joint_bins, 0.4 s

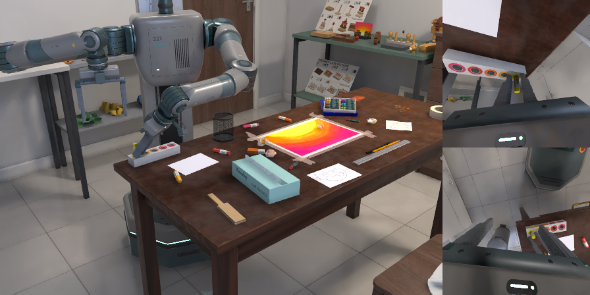R joints 92 61 -77 124 99 -101 64, 483 -319 169, 0 0 -100, 0 100 0, 128. L joints 78 -3 -83 62 110 -76 -70, 570 -223 47, -38 -46 -80, 77 -64 0, 23. Torso joints 581. Base. Camera 1997 -348 686, -87 26 -41, 29 96 -2

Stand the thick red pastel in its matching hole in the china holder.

128 128 128 128 128 128 128 255 138 149 136 137 143 111 120 72 128 128 128 128
